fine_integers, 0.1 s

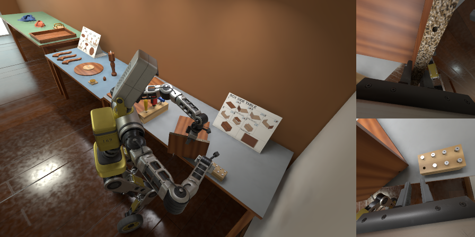R 442 -278 832, 39 39 -84, 50 -85 -16, 23. L 397 -114 896, -20 14 -97, -59 -81 1, 18. Base. Camera -48 -776 1780, 35 66 -66, 91 -39 9
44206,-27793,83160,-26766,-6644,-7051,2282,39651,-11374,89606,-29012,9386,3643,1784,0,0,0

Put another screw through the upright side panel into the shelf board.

48736,-28184,84071,-29044,-6353,-4095,2282,39698,-11309,89720,-28953,9363,3595,0,-27,2,2
